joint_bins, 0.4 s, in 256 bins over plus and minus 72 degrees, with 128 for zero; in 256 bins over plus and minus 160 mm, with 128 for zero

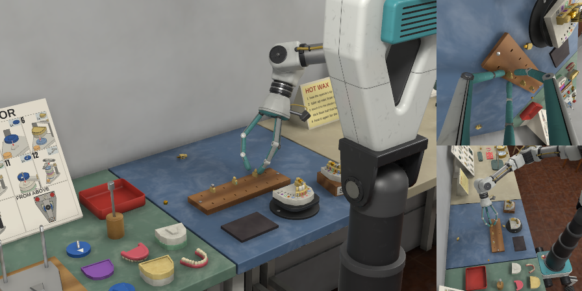R joints 54 41 -72 79 96 -71 -75, 553 -159 36, -16 49 -86, -19 84 51, 26, tips 0 -18 199, 18 10 200, -18 10 200. Torso joints 514. Base. Camera -753 879 869, 74 -52 -42, -58 -82 -1

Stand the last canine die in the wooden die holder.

133 125 115 147 93 121 175 60 128 127 128 128 128 128 128 128 128 128 128 128 128
